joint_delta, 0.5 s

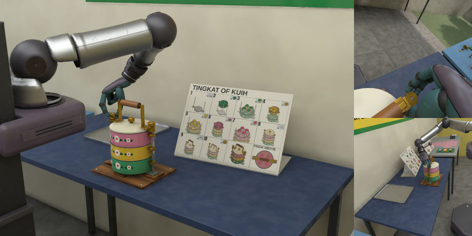R joints 29 80 68 83 144 -71 98, 471 153 207, -15 -9 -98, -52 85 0, 19, tips 14 29 124, 25 62 125, 6 65 125, -10 43 56, -22 41 51. Torso joints 835. Base. Camera -583 -958 659, 76 58 -30, 61 -79 -1

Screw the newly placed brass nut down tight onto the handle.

R426515504430466363348510t499494500i500505500m500505500r500499500l501500500 B500500500
